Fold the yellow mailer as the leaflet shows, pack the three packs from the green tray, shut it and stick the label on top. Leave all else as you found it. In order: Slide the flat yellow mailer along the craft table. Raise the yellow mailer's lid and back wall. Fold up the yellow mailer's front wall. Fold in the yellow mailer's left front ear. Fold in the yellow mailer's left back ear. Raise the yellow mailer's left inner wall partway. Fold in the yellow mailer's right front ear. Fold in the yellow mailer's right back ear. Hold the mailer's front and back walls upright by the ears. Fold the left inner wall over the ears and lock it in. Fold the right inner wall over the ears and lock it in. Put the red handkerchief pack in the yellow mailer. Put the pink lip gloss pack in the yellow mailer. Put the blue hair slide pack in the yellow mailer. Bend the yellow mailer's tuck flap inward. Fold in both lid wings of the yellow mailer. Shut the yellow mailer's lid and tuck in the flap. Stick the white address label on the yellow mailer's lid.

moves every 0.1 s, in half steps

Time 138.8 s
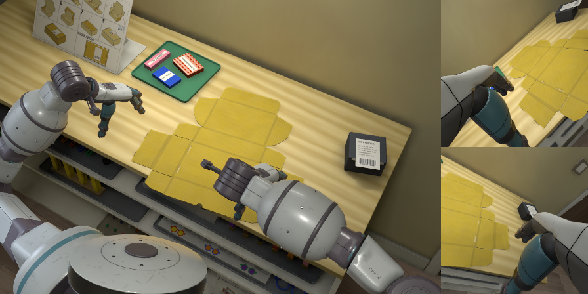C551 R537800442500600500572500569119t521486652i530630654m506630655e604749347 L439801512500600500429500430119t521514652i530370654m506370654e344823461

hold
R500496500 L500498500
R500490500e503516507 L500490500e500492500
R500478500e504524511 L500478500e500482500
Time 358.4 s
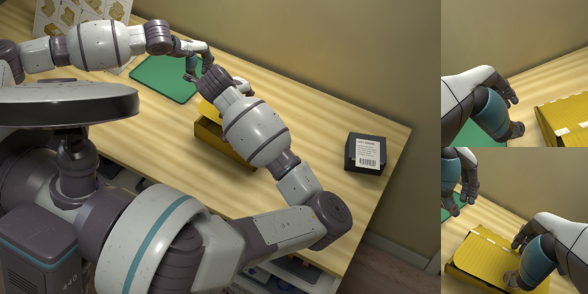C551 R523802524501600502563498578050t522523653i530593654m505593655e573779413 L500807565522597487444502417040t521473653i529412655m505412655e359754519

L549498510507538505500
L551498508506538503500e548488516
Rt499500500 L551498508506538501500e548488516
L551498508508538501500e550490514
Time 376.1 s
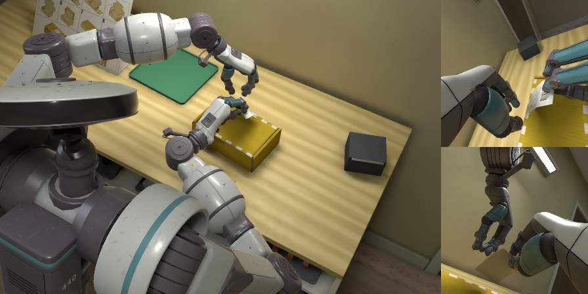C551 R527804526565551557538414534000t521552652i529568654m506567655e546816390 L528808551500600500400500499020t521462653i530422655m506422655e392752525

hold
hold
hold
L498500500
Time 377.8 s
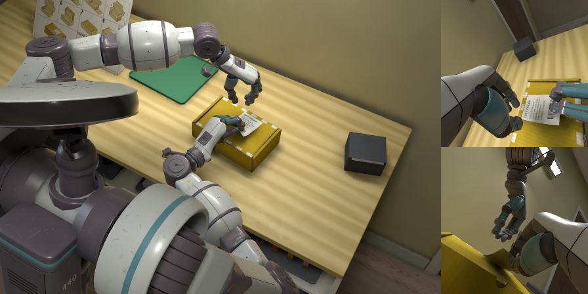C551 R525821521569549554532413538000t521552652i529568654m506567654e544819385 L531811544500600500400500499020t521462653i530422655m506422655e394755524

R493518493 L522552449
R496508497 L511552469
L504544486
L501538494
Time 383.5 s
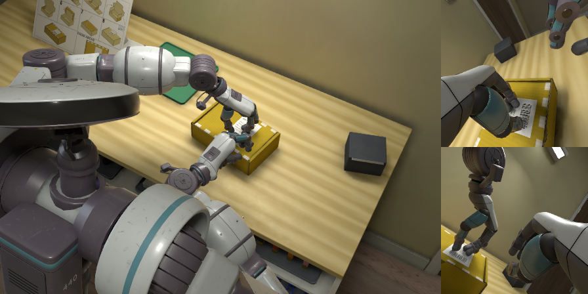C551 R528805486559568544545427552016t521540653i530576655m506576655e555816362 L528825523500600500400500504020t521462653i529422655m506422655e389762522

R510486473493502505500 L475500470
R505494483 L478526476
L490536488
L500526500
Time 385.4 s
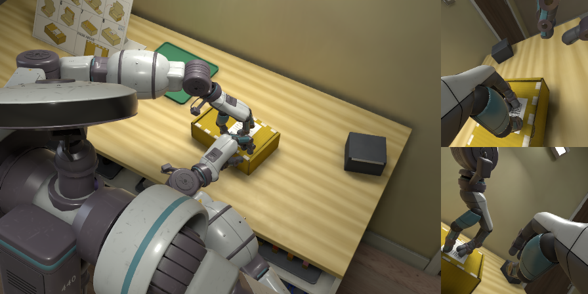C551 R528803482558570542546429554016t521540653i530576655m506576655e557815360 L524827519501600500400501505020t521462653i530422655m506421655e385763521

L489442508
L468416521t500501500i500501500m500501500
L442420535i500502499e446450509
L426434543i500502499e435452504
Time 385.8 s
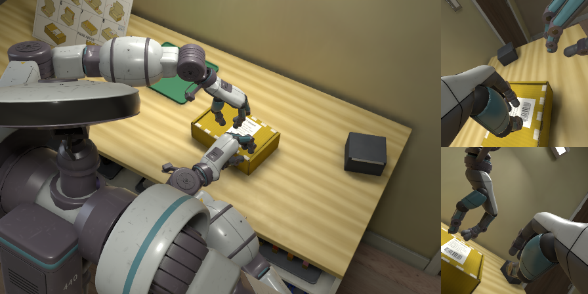C551 R529803483558570542546429553016t521540653i530576655m506576655e557815361 L518813523501600501400501505021t521462653i530421655m506421655e378756523

L421442550e429458499
L421444550e428462494
L426450547
L435454538
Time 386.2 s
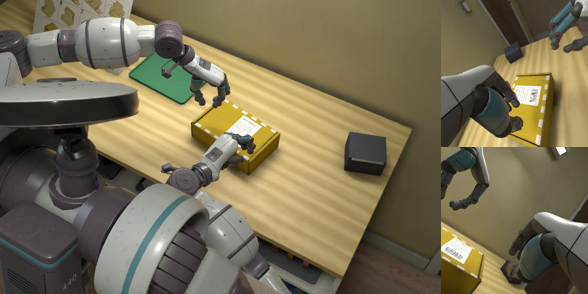C551 R529803483558570542546429554016t521540653i530576655m506576655e557815360 L503801534501600500400501504020t521462653i530422654m506421655e364748522

L453468527
hold
L495500503
hold
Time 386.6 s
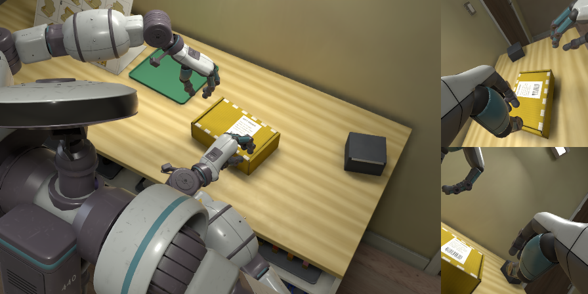C551 R528803483558570542546429554016t521540653i530576655m506576655e557815360 L496797537501600500400501504020t521462653i530422654m506421655e359745521

hold
L500502500
hold
L500504500
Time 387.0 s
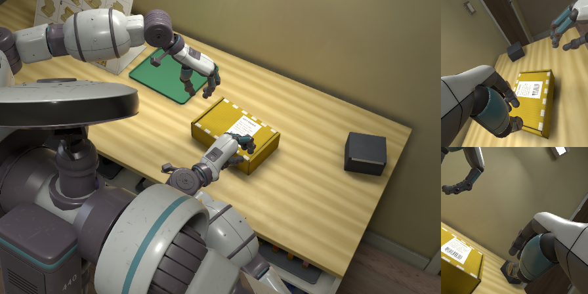C551 R529803483558570542546429554016t521540653i530576655m506576655e557815360 L497797537500600500400500504020t521462653i530422654m506421655e359745522

hold
hold
hold
hold
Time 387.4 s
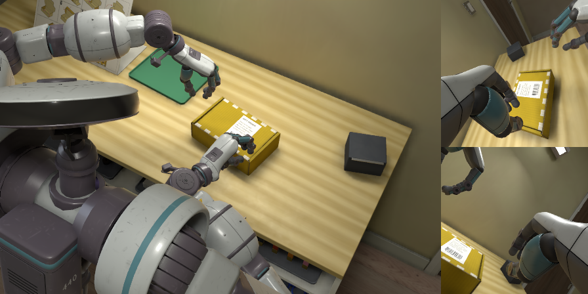C551 R529803483558570542546429554016t521540653i530576655m506576655e557815360 L497797537500600500400500504020t521462653i530422654m506421655e359746522

hold
hold
hold
hold
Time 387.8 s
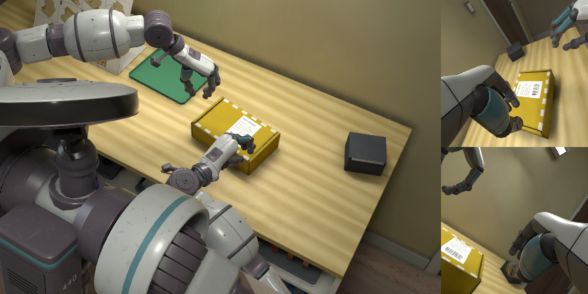C551 R529803483558570542546429554016t521540653i530576655m506576655e557815360 L497797537500600500400500504020t521462653i530422654m506421655e359746521

hold
hold
hold
hold
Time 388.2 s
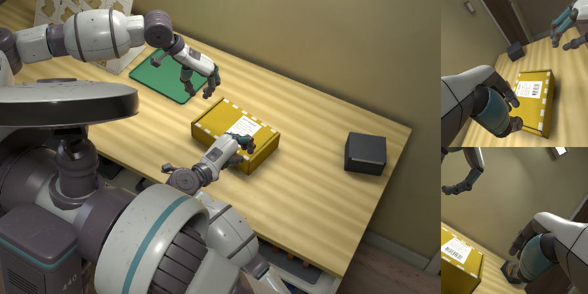C551 R529803483558570542546429554016t521540653i530576655m506576655e557815360 L497797537500600500400500504020t521462653i530422654m506421655e359746521

done
